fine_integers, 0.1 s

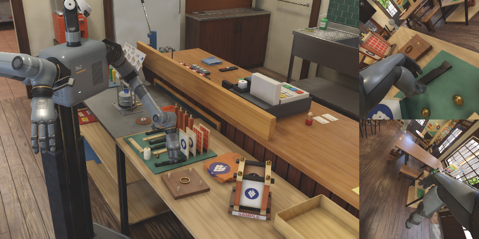R 417 -503 554, 0 -1 -100, 64 -77 0, 96, tips 17 -13 122, 29 106 123, 6 107 125, -18 107 121. L 385 296 41, 0 0 -100, -76 65 0, 31, tips 17 -23 123, 26 -71 124, 6 -71 125, -13 -40 67. Base. Camera 1273 -1203 1149, -44 78 -45, 87 50 2
41653,-50293,55446,29516,10624,-31,9600,1686,-1269,12194,2906,10596,12350,560,10699,12461,-1797,10679,12108,38455,29609,4145,13059,-28514,4,3104,1658,-2311,12345,2571,-7078,12422,560,-7050,12456,-1310,-4020,6656,0,0,0

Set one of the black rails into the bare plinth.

41668,-50289,55443,29517,10623,-34,9600,1682,-1267,12195,2905,10594,12350,560,10697,12462,-1797,10676,12109,38656,29717,3636,13058,-28514,3,3120,1661,-2278,12350,2534,-7088,12418,560,-7068,12462,-1312,-4020,6666,6,0,4
